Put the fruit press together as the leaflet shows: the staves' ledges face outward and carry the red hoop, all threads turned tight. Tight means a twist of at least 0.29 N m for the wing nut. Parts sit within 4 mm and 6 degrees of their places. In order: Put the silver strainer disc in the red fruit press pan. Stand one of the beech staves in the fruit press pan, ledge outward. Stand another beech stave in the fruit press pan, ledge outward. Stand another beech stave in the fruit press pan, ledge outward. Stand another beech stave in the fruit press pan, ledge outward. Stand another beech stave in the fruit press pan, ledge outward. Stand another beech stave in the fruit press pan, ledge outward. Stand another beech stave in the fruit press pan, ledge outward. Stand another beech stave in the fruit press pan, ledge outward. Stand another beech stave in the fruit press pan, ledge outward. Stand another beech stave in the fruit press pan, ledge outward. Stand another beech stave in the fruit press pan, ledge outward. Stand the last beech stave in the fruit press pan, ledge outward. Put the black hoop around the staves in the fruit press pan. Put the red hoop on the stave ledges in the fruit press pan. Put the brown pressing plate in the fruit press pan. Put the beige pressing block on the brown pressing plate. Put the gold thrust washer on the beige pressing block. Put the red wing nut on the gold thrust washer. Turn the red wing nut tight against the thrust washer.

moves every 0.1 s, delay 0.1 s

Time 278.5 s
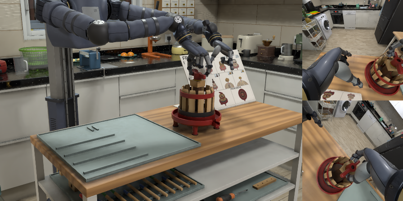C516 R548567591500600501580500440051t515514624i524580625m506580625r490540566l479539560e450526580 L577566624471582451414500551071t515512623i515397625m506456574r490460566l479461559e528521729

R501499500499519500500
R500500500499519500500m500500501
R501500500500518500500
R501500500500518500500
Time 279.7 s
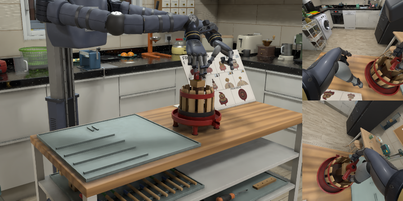C516 R549567590500600500512500401053t508513624i524580625m509582625r490540566l479539560e465518601 L577566625471582451414500551071t515512623i515397625m506456574r490460566l479461559e528521729

Rt516503500m496495499
R499499500500499500500t511505501i500498500m496497500
Rt510509500i499496499m497495499r500500498l500500498
Rt509514500i499493500m497493499r500500497l501500497
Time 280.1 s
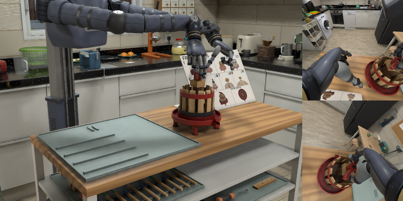C516 R549567590501600500510500400052t507513623i524579625m509582625r490540566l479539560e466517603 L577566624471582451414500551071t515512623i515397625m506456574r490460566l479461559e528521729

hold
Ri500497500m497492499r500500497l501501497
R499500499500502500500t509509500i500501500m497493499r500500497
R499500499500498500500t509506500i500503500m497493499l500500498
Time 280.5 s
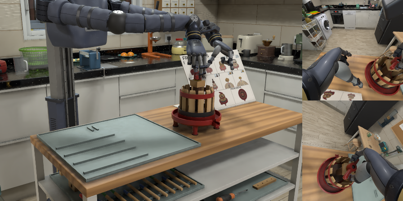C516 R549567591500600500509500400047t506516624i523573625m509582626r490540562l479540556e466517603 L577566625471582451414500551071t515512623i515397625m506456574r490460566l479461559e528521729

R499499499500493500500t509504500m497494499r500500497l500500498e495498487
R499498499500487500500t508503500i500503500m498495499r500501498l500501498
R499494500500484500500t507503500r500501499l500501500e491496477 L500500500
R499484501501487500500t505503500m499498500r500501501e492491481 L500499503
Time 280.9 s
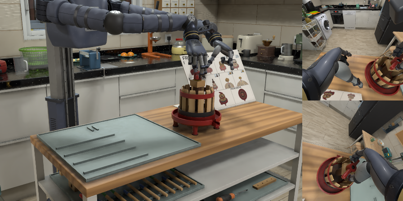C516 R549566591500600499525499403049t511515624i523576625m507580625r490541559l479540554e464517598 L577566625471582451414500551071t515512623i515397625m506456574r490460566l479461559e528521729

R498473500501492500500t503501500i501501500r500500503l500499502 L501497508
R493467497l500499502 L503496515
R485466490t500497500i500502500m500501500 L505495520
R475475482r500500502l500500502 L505495520
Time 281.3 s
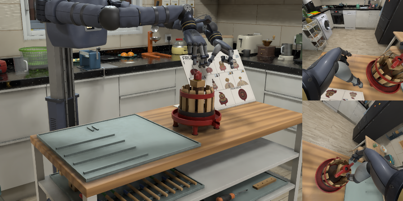C516 R547554589501600500534500406047t515516624i524578625m506579625r490541562l478540556e460512590 L578565629471582451414500551071t515512623i515397625m506456574r490460566l479461559e528521732

R479489485 L502496511
R491498493r500500502l500500502
Rr500500502 L500500499
Rr500500502l500500502
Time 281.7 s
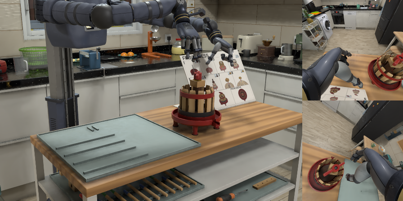C516 R540550584501600500534500406050t515514624i523579625m506579625r490541564l478540558e455511581 L579563633471582451414500551071t515512623i515397625m506456574r490460566l479461559e528521736

Rl501500501
Rl501500501
hold
hold
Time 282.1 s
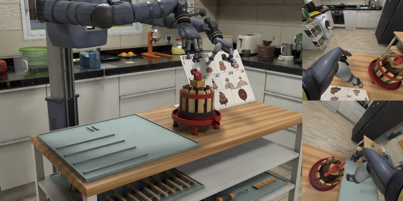C516 R540550585500600500534500406050t515514624i523579625m506579625r490541566l479540559e455511582 L579564633471582451414500551071t515512623i515397625m506456574r490460566l479461559e528521736

R493498494500499500500 L500499503
R484495489500498500500 L502498508
R470493479500498500500 L503496515
R459493470 L503494519
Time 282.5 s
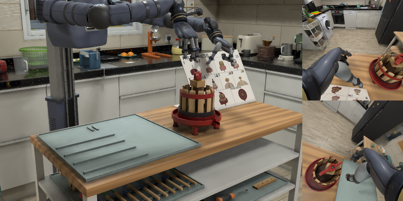C516 R536548582500600500536500407050t515514624i523579625m506579625r490541566l479539559e452511578 L580563636471582451414500551071t515512623i515397625m506456574r490460566l479461559e528520738

R458494469 L503494518
R465494475e468497474 L503495515
R479496485 L503497510
R492498494 L502499506
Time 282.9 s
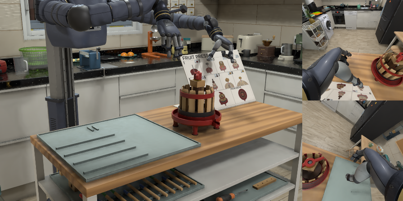C516 R519546570501600500536500407050t515514624i523579625m506579625r490541566l479539559e437511564 L581561643471582451414500551071t515512623i515397625m506456574r490460566l479461559e527520743

R499500499
L501501501
hold
hold
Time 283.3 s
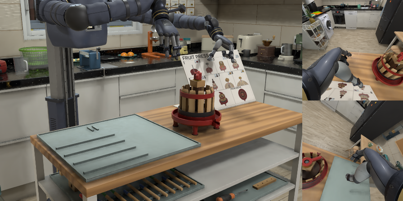C516 R518546569500600500537500407050t515514624i523579625m506579625r490541566l479539559e434511562 L582561644471582451414500551071t515512623i515397625m506456574r490460566l479461559e527520744

R499500500
hold
hold
hold
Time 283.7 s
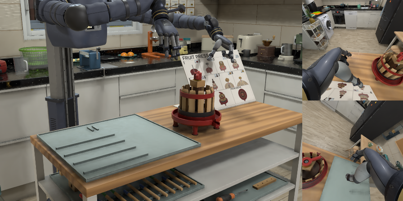C516 R518546569500600500536500407050t515514624i523579625m506579625r490541566l479539559e434511562 L582561644471582451414500551071t515512623i515397625m506456574r490460566l479461559e527520744

hold
hold
hold
hold
hold
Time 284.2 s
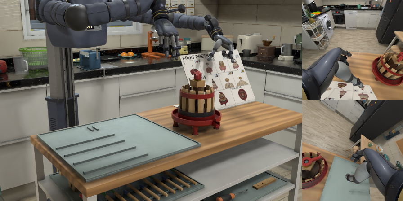C516 R518546569500600500536500407050t515514624i523579625m506579625r490541566l479539559e434511562 L582561644471582451414500551071t515512623i515397625m506456574r490460566l479461559e527520744

hold
hold
hold
hold
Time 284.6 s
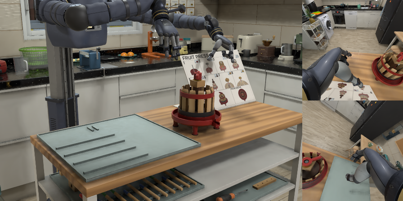C516 R518546569500600500536500407050t515514624i523579625m506579625r490541566l479539559e434511562 L582561644471582451414500551071t515512623i515397625m506456574r490460566l479461559e527520744

hold
hold
